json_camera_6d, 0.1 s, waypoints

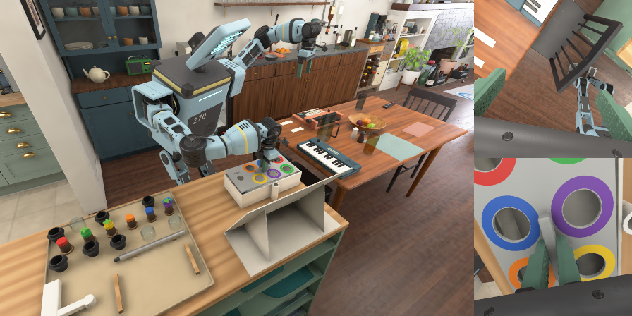R 116 46 1061, -7 79 61, 49 56 -67, 11. L 359 -458 1279, -2 81 58, -59 46 -66, 110. Base. Camera 756, 1 -81 -58
{"right": {"position": [0.116, 0.046, 1.061], "rotation": [0.868, -0.255, 0.426, 0.491, 0.562, -0.665], "gripper": 0.011}, "left": {"position": [0.359, -0.458, 1.279], "rotation": [0.808, 0.353, -0.471, -0.588, 0.462, -0.664], "gripper": 0.110}, "base": [0.000, 0.000, 0.000]}

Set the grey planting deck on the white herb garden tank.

{"right": {"position": [0.120, 0.051, 1.063], "rotation": [0.870, -0.260, 0.420, 0.490, 0.558, -0.670], "gripper": 0.000}, "left": {"position": [0.360, -0.458, 1.279], "rotation": [0.808, 0.352, -0.472, -0.588, 0.464, -0.662], "gripper": 0.110}, "base": [0.000, 0.000, 0.000]}
